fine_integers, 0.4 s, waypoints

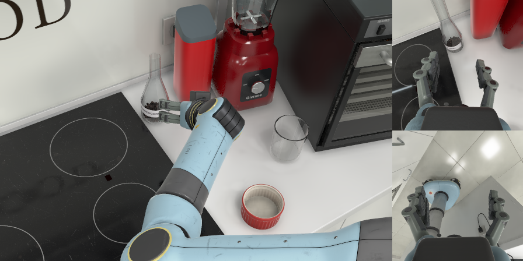R 515 -241 80, 0 0 -100, 0 -100 0, 104. L 480 633 138, 63 45 -64, 43 -88 -19, 69. Camera -247 473 922, 65 11 -75, 23 -97 6
51527,-24105,7995,31412,-1,-4,10400,48017,63290,13816,-25114,-4686,-10922,6897

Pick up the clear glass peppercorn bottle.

51532,-24106,7970,31414,0,-3,10400,50908,66365,14420,-20821,-6329,-14785,6898
